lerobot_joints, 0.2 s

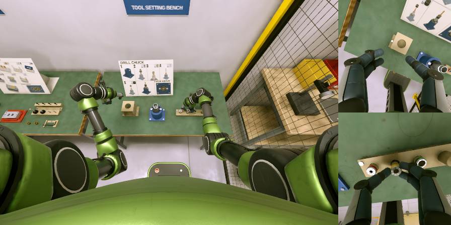R joints 0 17 64 40 -80 89, 566 -149 905, -1 -1 -100, -9 -100 1, 15, tips 0 -15 144, 12 18 147, -12 16 146. L joints 25 5 118 43 -102 95, 522 339 1136, 32 11 -94, 34 -94 1, 47, tips 0 33 146, 12 -31 146, -12 -31 147. Torso joints 824. Base. Head 0 63. Camera 97 1 1809, 45 0 -90, 0 -100 0
{"right_j1.pos": -0.3, "right_j2.pos": 17.2, "right_j3.pos": 64.0, "right_j4.pos": 40.1, "right_j5.pos": -80.1, "right_j6.pos": 88.7, "right_grip.pos": 12, "right_thumb_x.pos": 0.0, "right_thumb_y.pos": -15.5, "right_thumb_z.pos": 144.5, "right_index_x.pos": 11.5, "right_index_y.pos": 18.1, "right_index_z.pos": 146.6, "right_middle_x.pos": -11.5, "right_middle_y.pos": 15.7, "right_middle_z.pos": 145.7, "left_j1.pos": 25.1, "left_j2.pos": 4.9, "left_j3.pos": 117.5, "left_j4.pos": 43.3, "left_j5.pos": -102.4, "left_j6.pos": 94.7, "left_grip.pos": 37, "left_thumb_x.pos": 0.0, "left_thumb_y.pos": 32.9, "left_thumb_z.pos": 145.5, "left_index_x.pos": 11.5, "left_index_y.pos": -31.3, "left_index_z.pos": 146.5, "left_middle_x.pos": -11.5, "left_middle_y.pos": -31.0, "left_middle_z.pos": 146.6, "t1.pos": 824.2, "forward.pos": 0.0, "left.pos": 0.0, "turn_left.pos": 0.0, "pan.pos": 0.0, "tilt.pos": 63.4}

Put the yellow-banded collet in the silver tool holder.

{"right_j1.pos": -1.9, "right_j2.pos": 16.2, "right_j3.pos": 72.0, "right_j4.pos": 39.5, "right_j5.pos": -85.4, "right_j6.pos": 93.3, "right_grip.pos": 0, "right_thumb_x.pos": 0.0, "right_thumb_y.pos": -6.0, "right_thumb_z.pos": 141.0, "right_index_x.pos": 11.5, "right_index_y.pos": 7.1, "right_index_z.pos": 143.1, "right_middle_x.pos": -11.5, "right_middle_y.pos": 8.2, "right_middle_z.pos": 143.2, "left_j1.pos": 25.1, "left_j2.pos": 4.9, "left_j3.pos": 117.5, "left_j4.pos": 43.3, "left_j5.pos": -102.4, "left_j6.pos": 94.7, "left_grip.pos": 37, "left_thumb_x.pos": 0.0, "left_thumb_y.pos": 32.9, "left_thumb_z.pos": 145.5, "left_index_x.pos": 11.5, "left_index_y.pos": -30.8, "left_index_z.pos": 146.4, "left_middle_x.pos": -11.5, "left_middle_y.pos": -31.6, "left_middle_z.pos": 146.5, "t1.pos": 824.2, "forward.pos": 0.1, "left.pos": 0.0, "turn_left.pos": 0.0, "pan.pos": 0.0, "tilt.pos": 63.4}
